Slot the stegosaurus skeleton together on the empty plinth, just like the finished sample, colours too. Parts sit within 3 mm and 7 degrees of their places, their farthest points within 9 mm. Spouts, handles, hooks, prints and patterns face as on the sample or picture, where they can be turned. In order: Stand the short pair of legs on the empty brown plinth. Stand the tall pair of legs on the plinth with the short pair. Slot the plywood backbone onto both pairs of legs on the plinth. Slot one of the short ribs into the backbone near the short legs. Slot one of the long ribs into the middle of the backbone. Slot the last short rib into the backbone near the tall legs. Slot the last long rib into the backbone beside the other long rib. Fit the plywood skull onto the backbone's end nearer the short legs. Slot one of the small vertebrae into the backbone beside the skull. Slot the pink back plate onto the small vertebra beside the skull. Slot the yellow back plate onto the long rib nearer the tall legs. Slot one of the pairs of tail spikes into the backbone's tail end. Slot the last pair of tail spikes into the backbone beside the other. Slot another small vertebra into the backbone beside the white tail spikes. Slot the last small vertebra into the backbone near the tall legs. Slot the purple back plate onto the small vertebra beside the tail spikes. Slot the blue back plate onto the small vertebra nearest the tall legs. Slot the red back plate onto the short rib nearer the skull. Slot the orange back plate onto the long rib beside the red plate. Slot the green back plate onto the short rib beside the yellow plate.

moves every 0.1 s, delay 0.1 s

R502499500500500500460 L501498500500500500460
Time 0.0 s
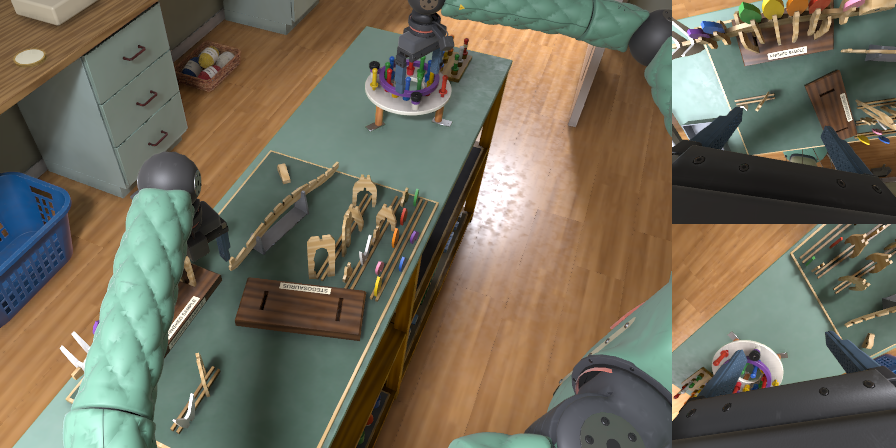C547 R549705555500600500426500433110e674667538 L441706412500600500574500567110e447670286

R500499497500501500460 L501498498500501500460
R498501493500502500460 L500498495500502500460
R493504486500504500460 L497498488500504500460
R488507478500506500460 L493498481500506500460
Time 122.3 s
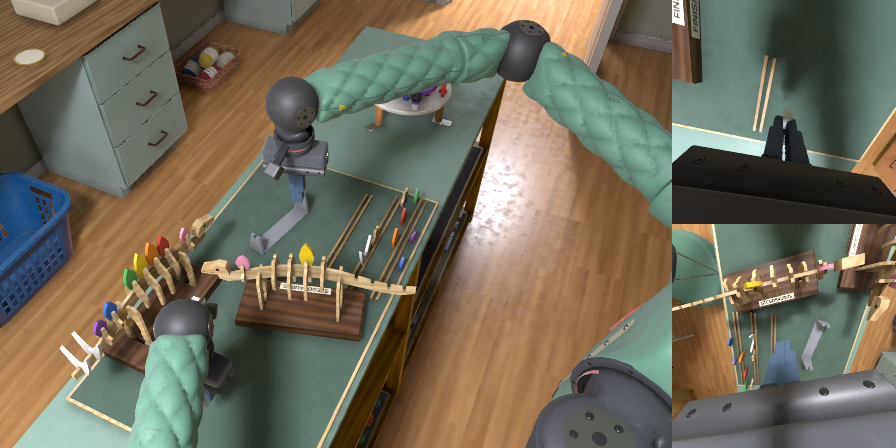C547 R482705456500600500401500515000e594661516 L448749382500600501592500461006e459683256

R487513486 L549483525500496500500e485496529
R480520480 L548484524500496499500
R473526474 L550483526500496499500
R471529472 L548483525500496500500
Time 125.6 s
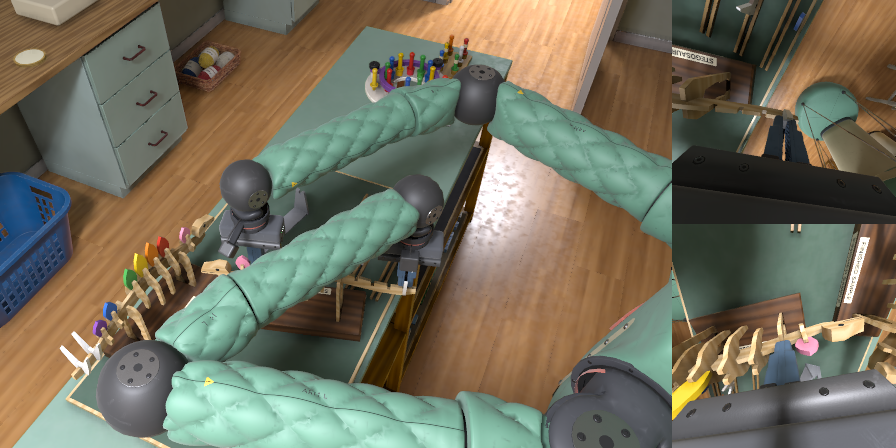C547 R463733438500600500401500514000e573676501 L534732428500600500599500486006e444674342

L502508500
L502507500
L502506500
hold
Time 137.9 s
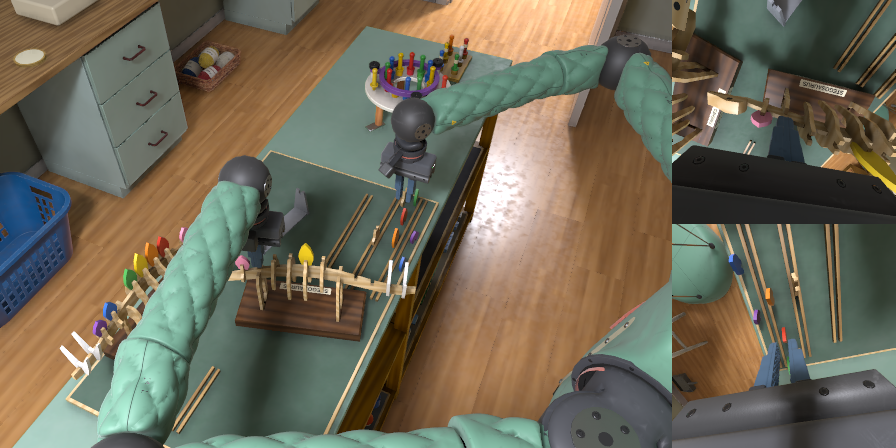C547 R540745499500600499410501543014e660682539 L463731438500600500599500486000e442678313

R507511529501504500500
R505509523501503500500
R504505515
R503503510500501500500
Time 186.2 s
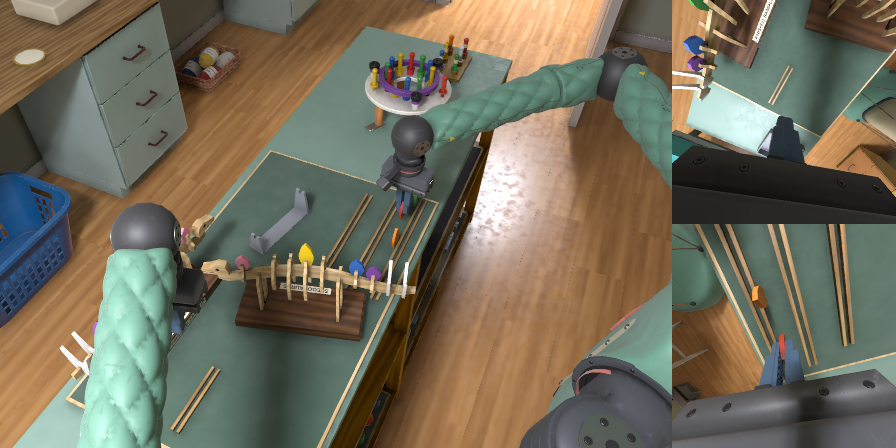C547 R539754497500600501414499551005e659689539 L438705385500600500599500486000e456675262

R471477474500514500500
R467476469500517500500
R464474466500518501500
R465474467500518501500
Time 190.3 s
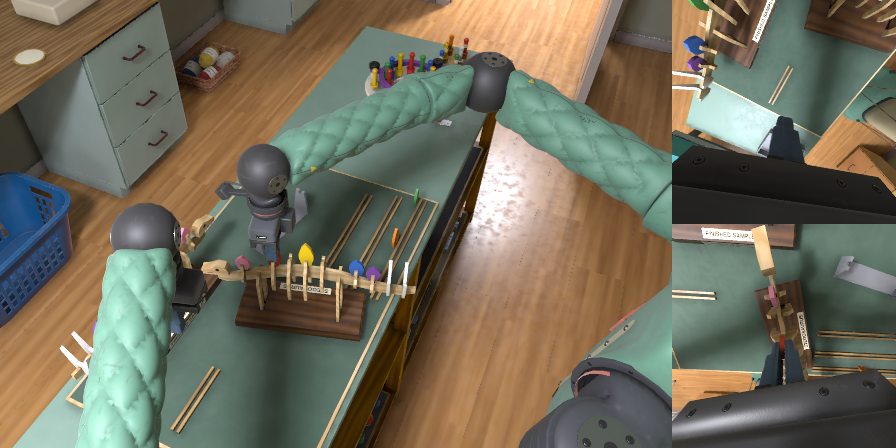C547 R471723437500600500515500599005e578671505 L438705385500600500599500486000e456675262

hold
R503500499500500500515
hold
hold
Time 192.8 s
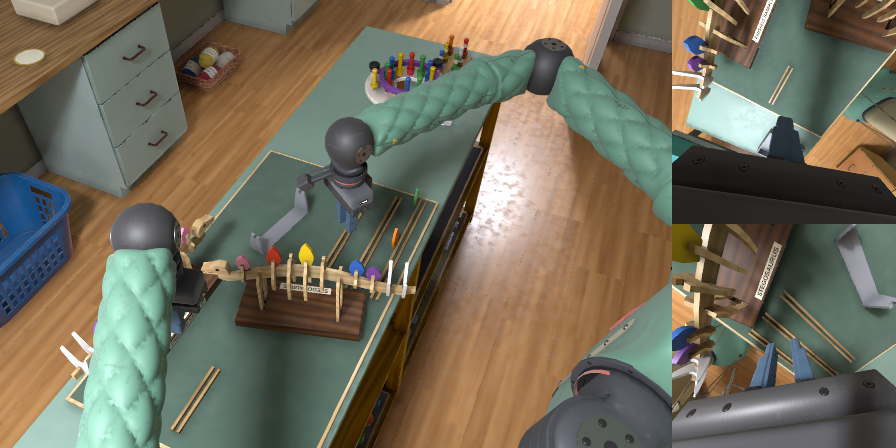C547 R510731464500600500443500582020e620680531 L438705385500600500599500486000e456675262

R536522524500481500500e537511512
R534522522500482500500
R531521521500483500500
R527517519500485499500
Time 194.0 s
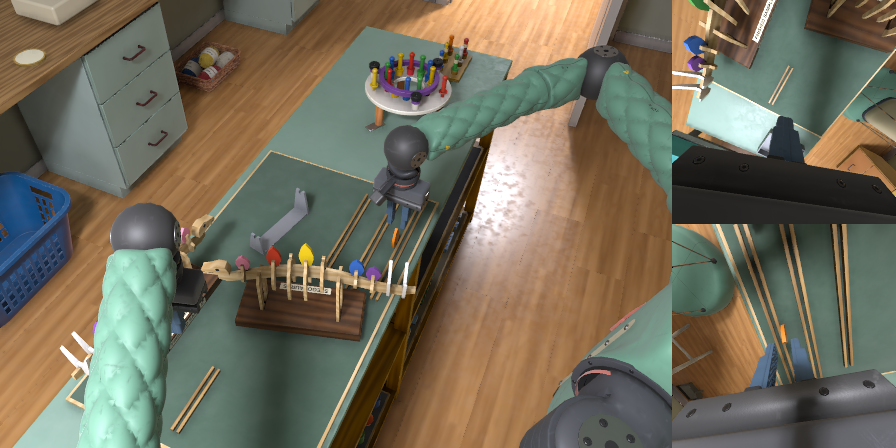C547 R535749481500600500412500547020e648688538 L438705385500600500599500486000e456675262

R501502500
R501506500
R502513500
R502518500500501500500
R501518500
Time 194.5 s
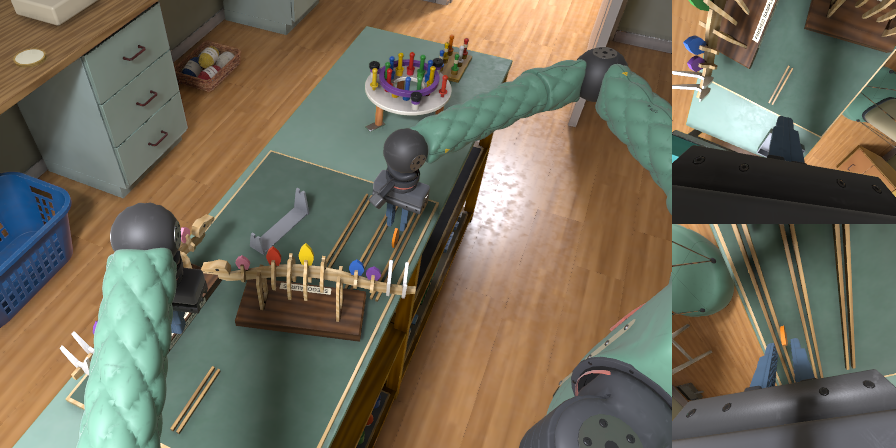C547 R535751481500600500412500547020e648689538 L438705385500600500599500486000e456675262

R501515500
R501510500
R501506500
R501502500
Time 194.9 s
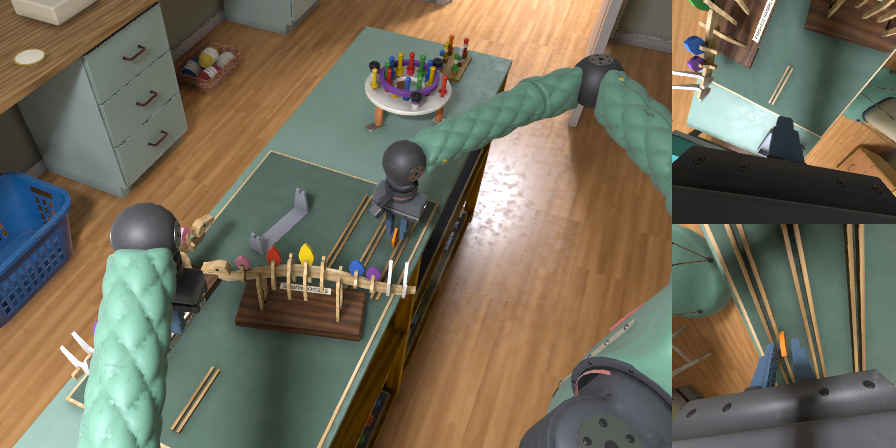C547 R535759482500600500412500547020e648693537 L438705385500600500599500486000e456675262

hold
R502499500500500500480
hold
hold
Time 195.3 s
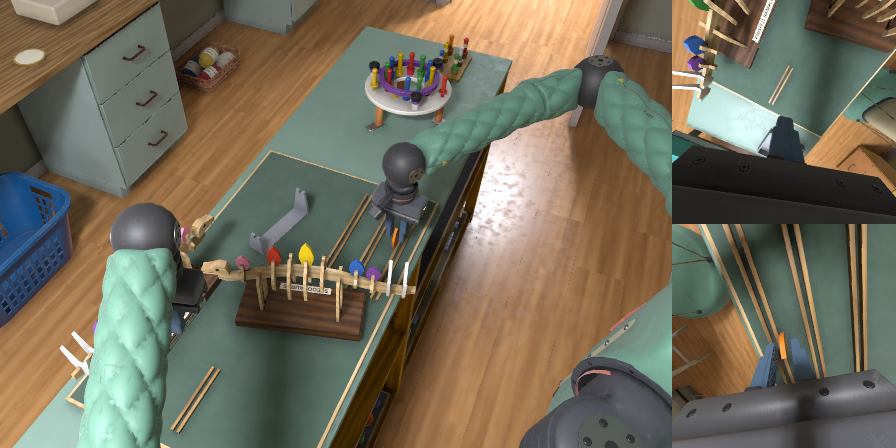C547 R535759482500600500412500547019e648693537 L438705385500600500599500486000e456675262

hold
R501498500
R501493500
R500487499
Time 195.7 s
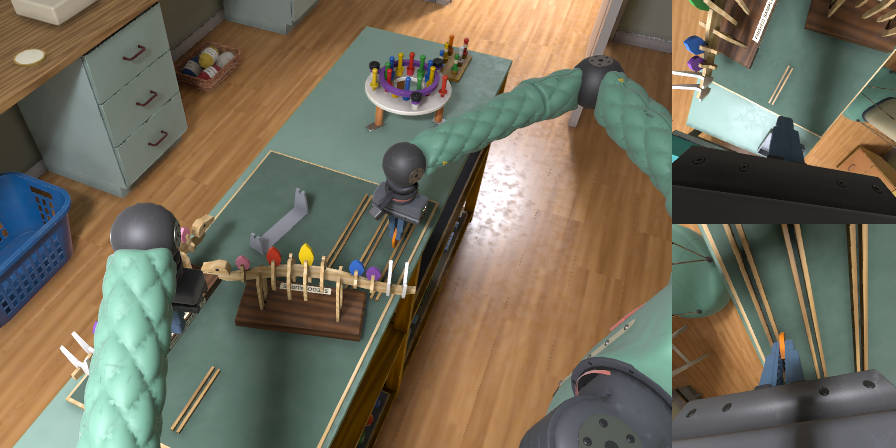C547 R535759482500600500412500547005e648693537 L438705385500600500599500486000e456675262

R497482496500502500500e490490499
R493480493500505500500
R486476487500510500500
R480474482500514500500
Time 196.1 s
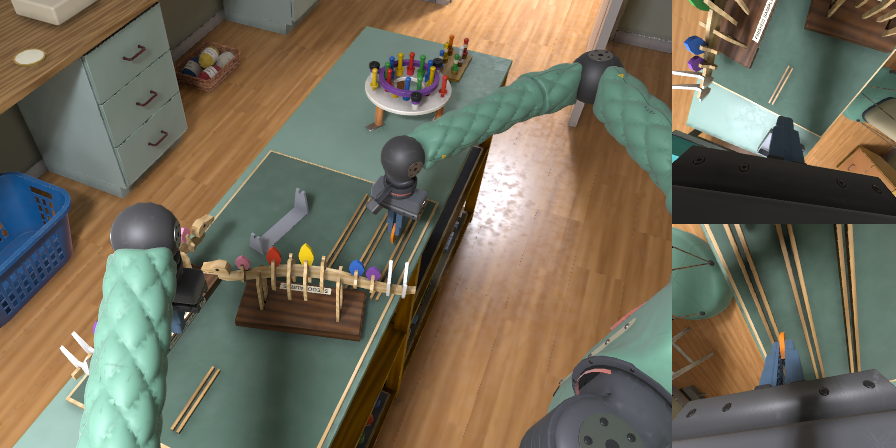C547 R533752480500600500414500552005e643689537 L438705385500600500599500486000e456675262

R474470478500517500500
R471467476500518501500
R469464474500519501500
R470464474500520501500
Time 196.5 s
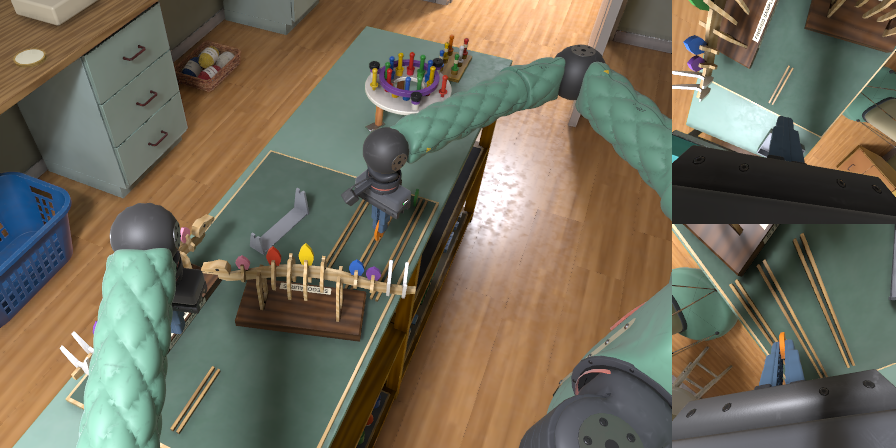C547 R523741472500600500427500569005e632685535 L438705385500600500599500486000e456675262

R469463473500520501500
R469463473500520500500e456481483
R469464474499520500500e457480481
R470464474499520501500
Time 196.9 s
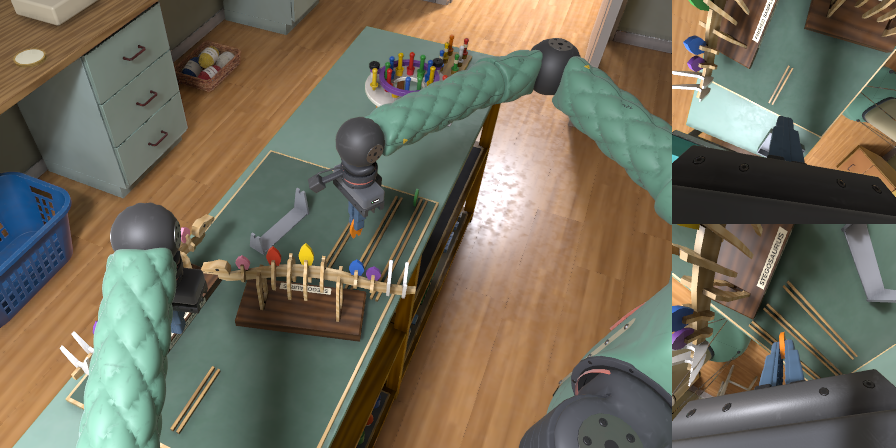C547 R508725459500600500453500588005e612674527 L438705385500600500599500486000e456675262

R470465474500520501500
R470464474500520501500
R469464474500520501500
R470465474500519501500
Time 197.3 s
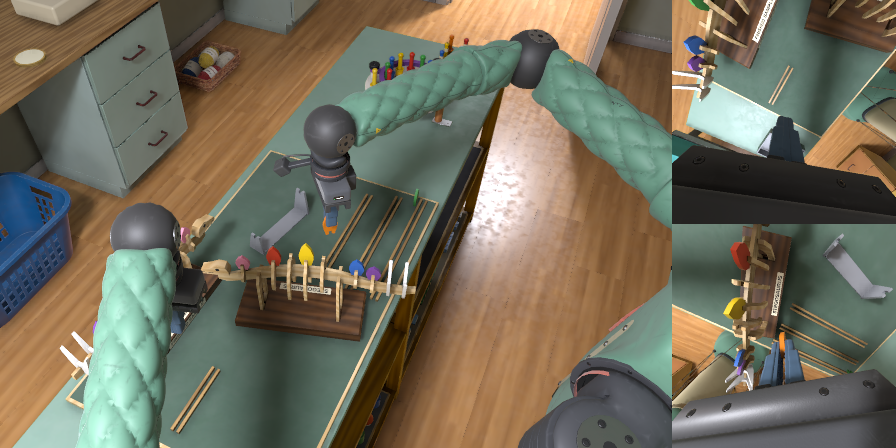C547 R496713450500600500477500597005e601668521 L438705385500600500599500486000e456675262

R473470476500518500500
R476476479500516500500
R481487484500513501500
R485498487500510501500
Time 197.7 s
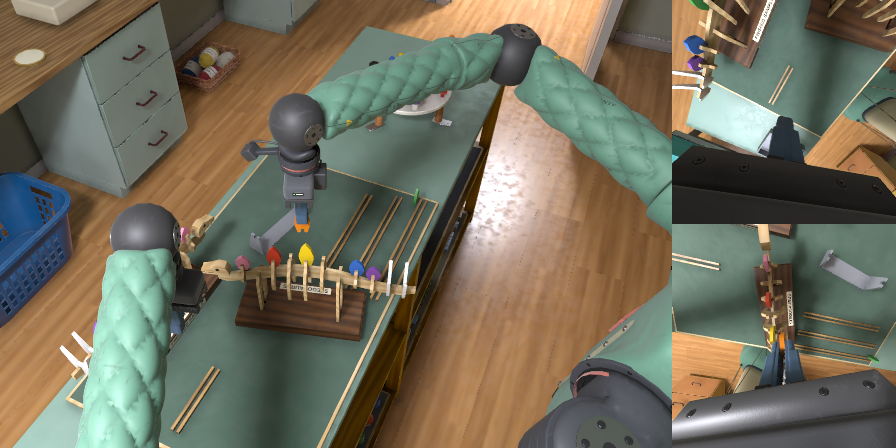C547 R484701439500600500503500600005e588660511 L438705384500600500599500486000e456675262

R491512491500507501500
R496521495
R500526498500501500500
R501525500
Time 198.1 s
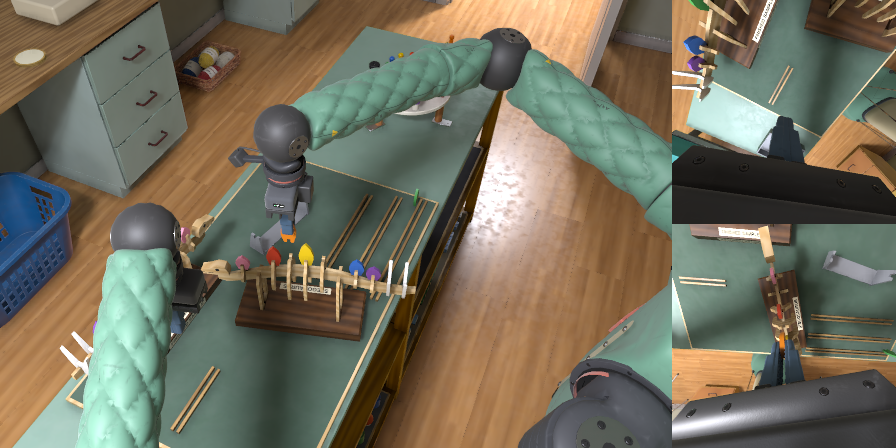C547 R479706435499600500514500599005e583662508 L438705385500600500599500486000e456675262

R501519500
R501511500
R502504499
hold
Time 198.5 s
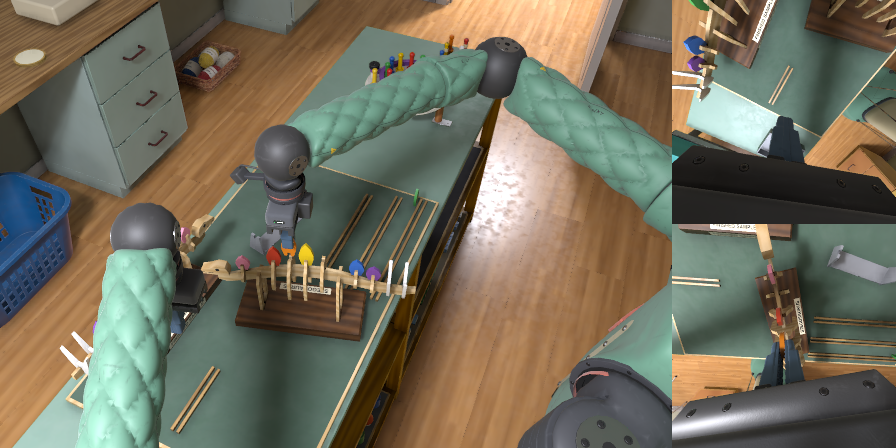C547 R479713435499600500514500599005e583666508 L438705385500600500599500486000e456675262

hold
hold
R501500501
R501501501
R502503501501501500500
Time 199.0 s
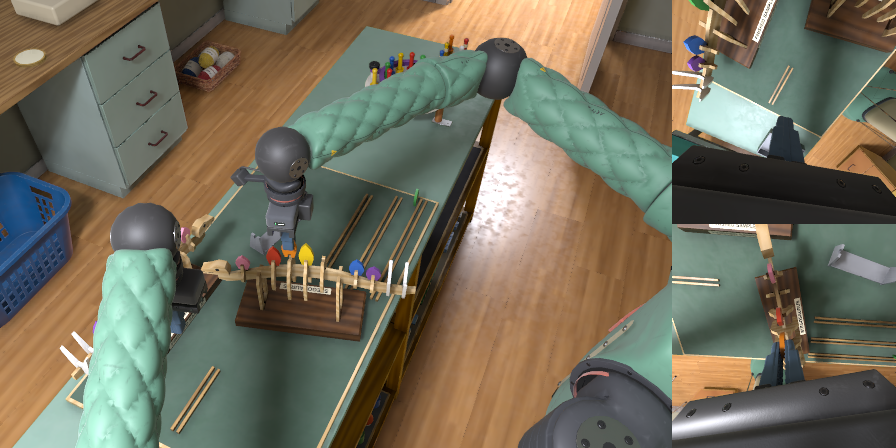C547 R479714435499600500514500599005e583666508 L438705385500600500599500486000e456675262

R502504500
R502506500500500500500
R501506500
R501506500
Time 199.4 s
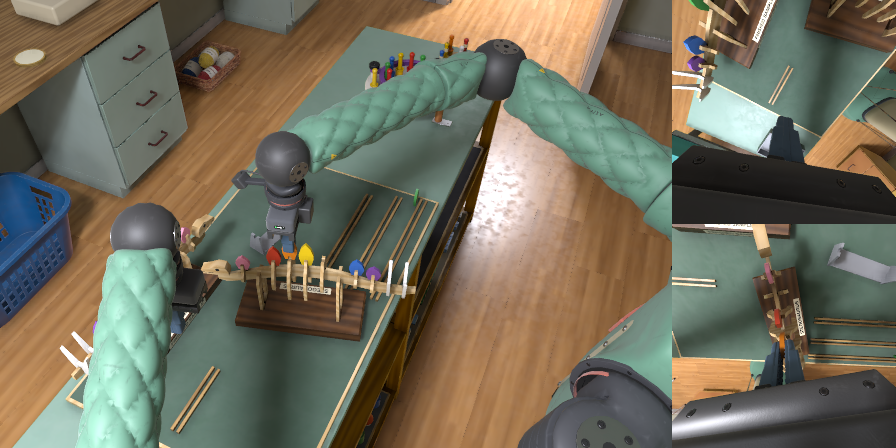C547 R479716436499600501515499599005e583667509 L438705385500600500599500486000e456675262

R501506500500500499500
R502506500
R502507499
R502507500
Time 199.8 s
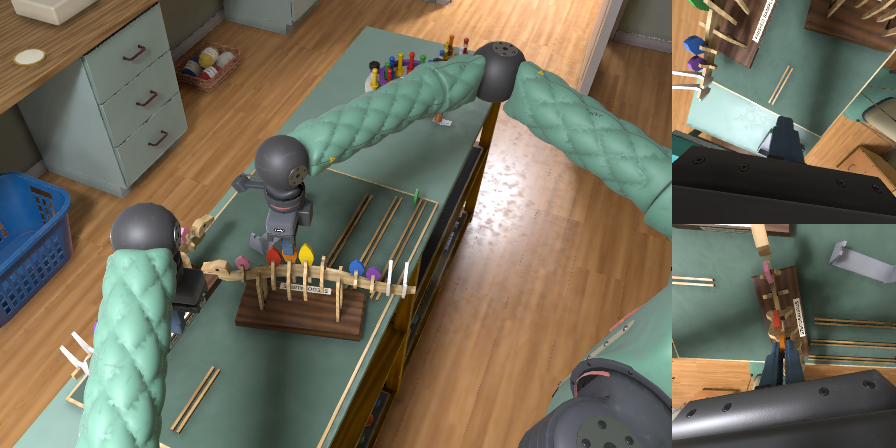C547 R479718436500600501514499599005e582668509 L438705385500600500599500486000e456675262

R501505500
R502504500
hold
hold
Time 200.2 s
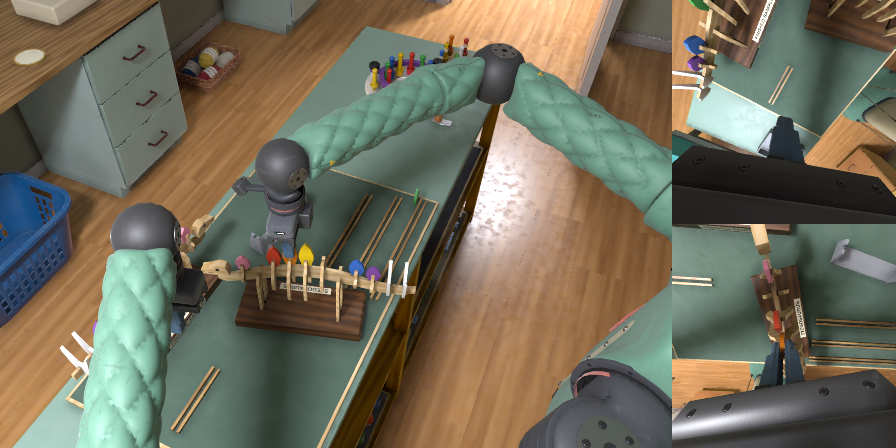C547 R479719436500600500514500599005e582669509 L438705384500600500599500486000e456675262

hold
R501502500
R501500501500500500515
hold
R502499500
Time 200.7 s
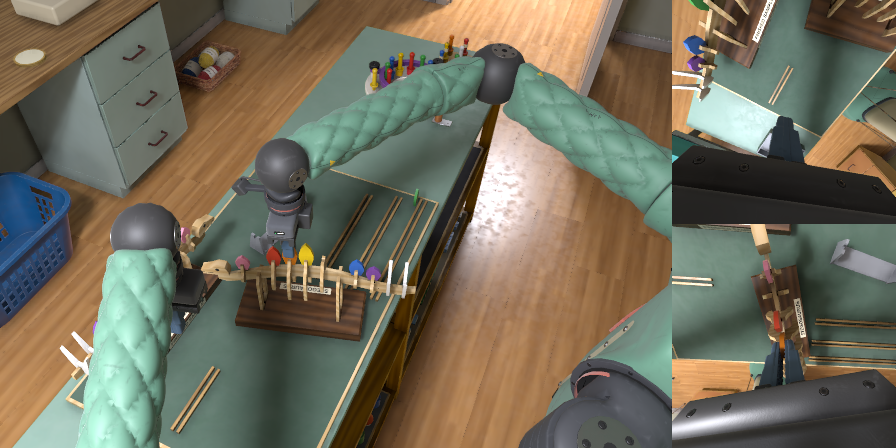C547 R479720436500600500514500599011e583669509 L438705385500600500599500486000e456675263

hold
hold
R502493500
R502487500
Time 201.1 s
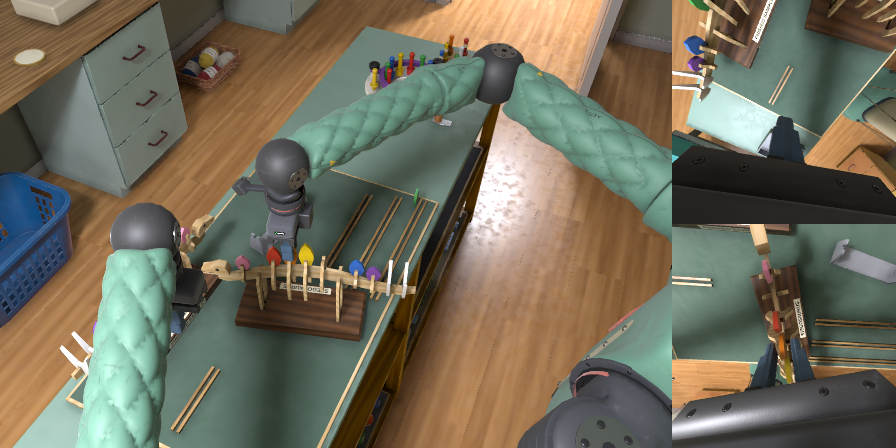C547 R479720436500600500514500599020e583669509 L438705385500600500599500486000e456675262

R502478500
R503472501
R506474505500498501500
R511482511500495500500
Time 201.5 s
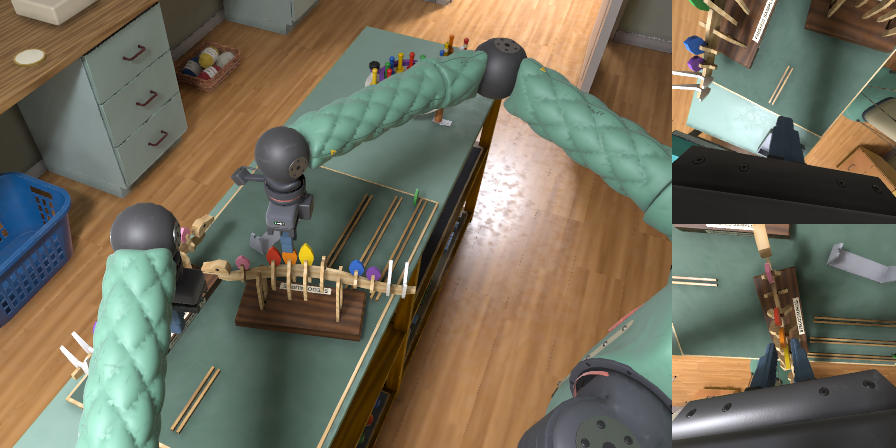C547 R479712436500600500514500599020e583665509 L438705385500600500599500486000e456675262

R518492518500491500500
R523500525500488500500
R529507530500485500500
R533512535500483500500
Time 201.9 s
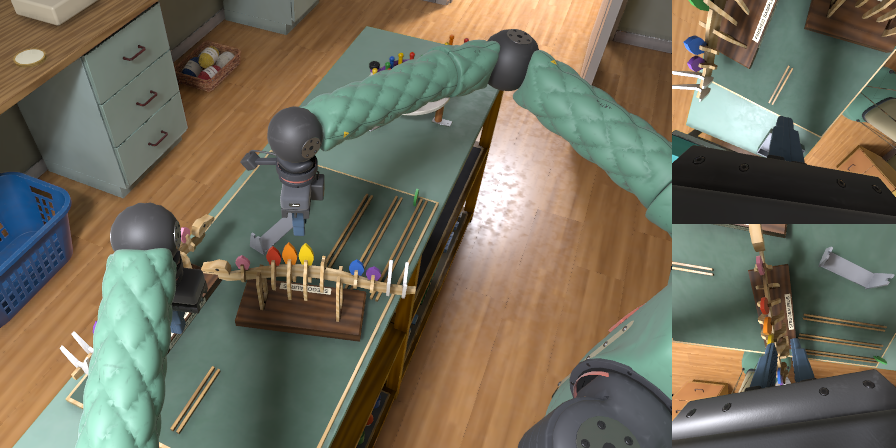C547 R485708443499600500503500600020e590664514 L438705385500600500599500486000e456675263

R535514537500482500500
R536515538500481500500
R536514538500481500500e540512521
R536515538500481499500
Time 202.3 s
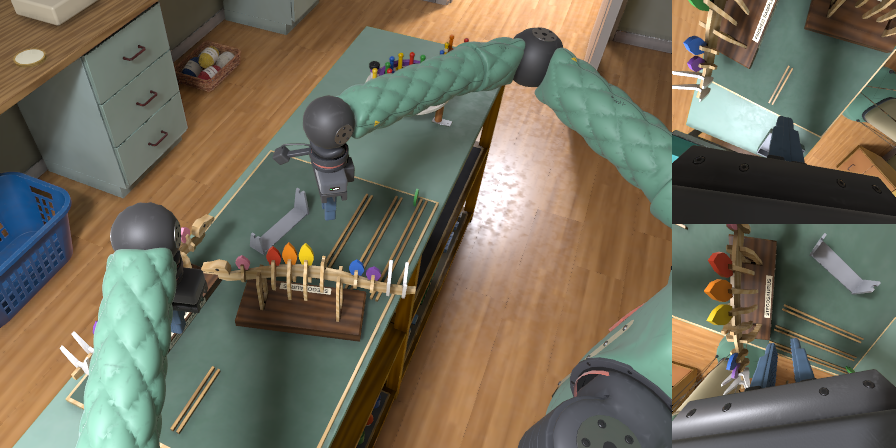C547 R499714458499600500477500597020e607669524 L438705385500600500599500486000e456675262

R536514538500481499500
R537515538500481500500
R537515539500481500500
R536515538500481500500
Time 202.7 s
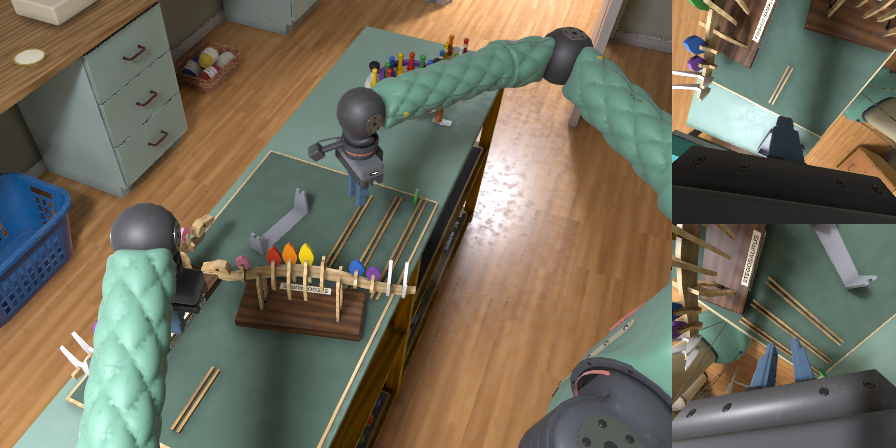C547 R515722476499600500448500586020e631675534 L438705385500600500599500486000e456675262

R535514538501481500500
R536514539501481500500
R536515539500481499500e542510507
R536515537500482499500e540509505
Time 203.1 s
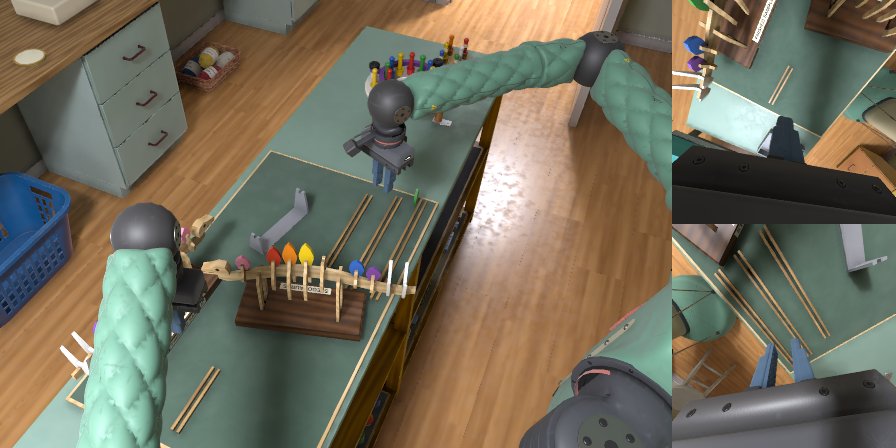C547 R528728490499600500429499571020e646679538 L438705385500600500599500486000e456675262

R533514535500483500500e537508503
R530514532500484500500
R526515528500486500500
R523518524501488500500
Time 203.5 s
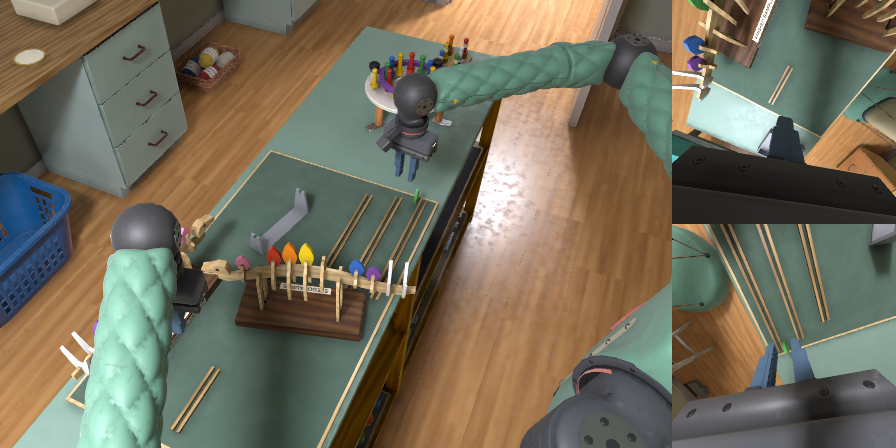C547 R543735507500600500413500549020e667683539 L438705385500600500599500486000e456675262

R519521520501490500500
R515522515500493500500
R510522510500496500500
R506521506500497500500
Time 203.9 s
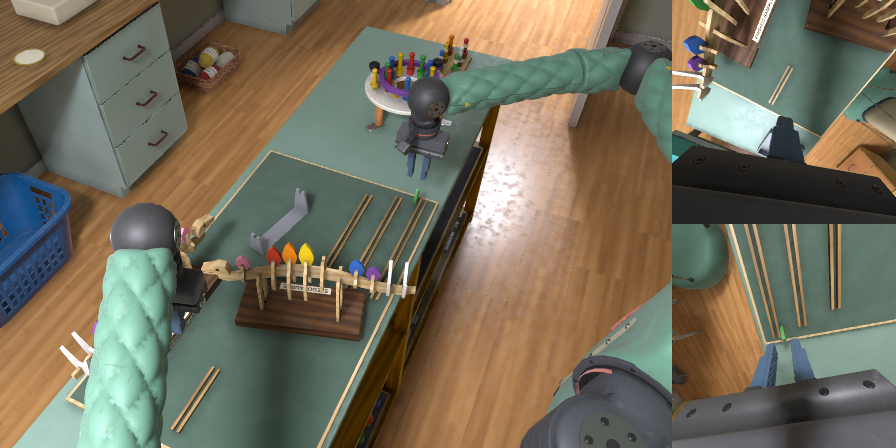C547 R549743514500600500407500538020e673686539 L438705385500600500599500486000e456675262

R503515502
R503510501
R502503500
hold
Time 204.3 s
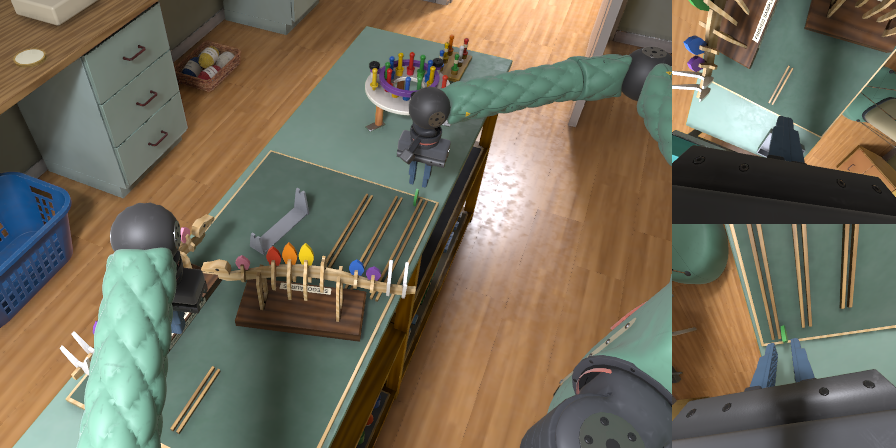C547 R551750516500600500406500535020e675690539 L438705385500600500599500486000e456675262

hold
hold
R501502500
R500506500
R500513500500499500500e493506500
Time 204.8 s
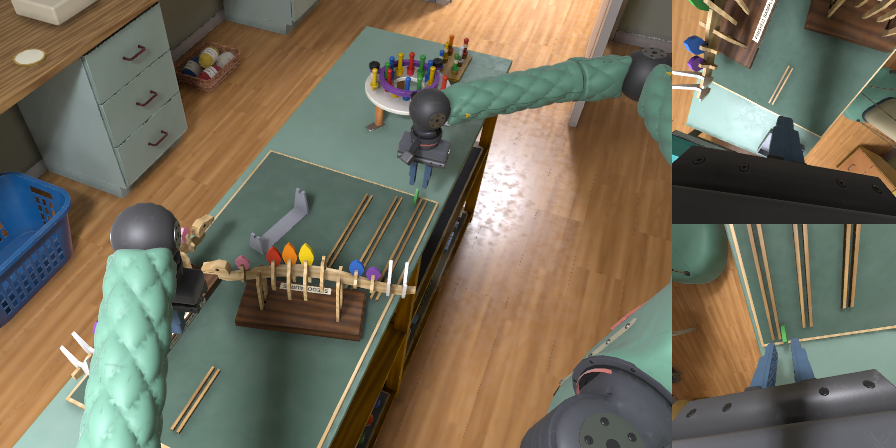C547 R550751515500600500406500535020e675690539 L438705385500600500599500486000e456675262

R500518500e493506500
R501519500
R501515500
R501510500
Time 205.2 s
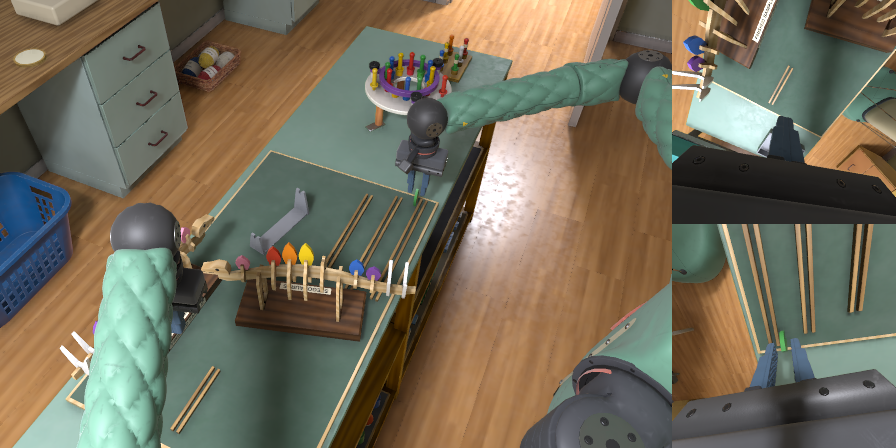C547 R550759516500600500406500534020e674693539 L438705385500600500599500486000e456675262

R501506500
hold
hold
R501499499500500500480
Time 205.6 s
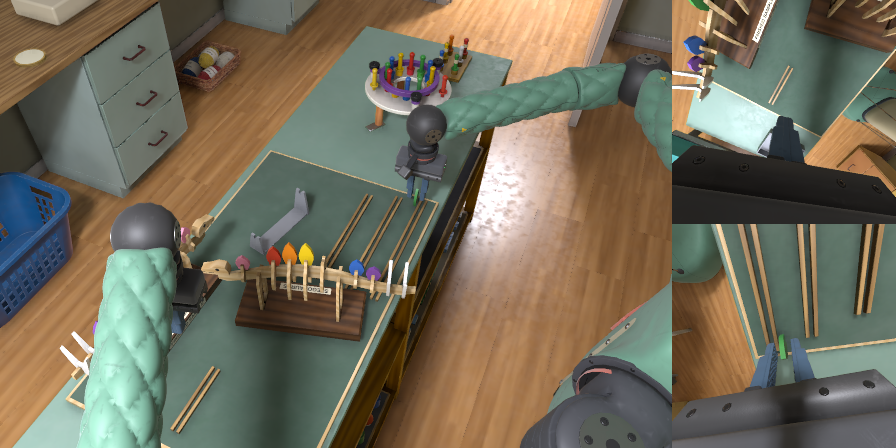C547 R550761516500600500406500534020e674693539 L438705385500600500599500486000e456675262

hold
hold
hold
hold
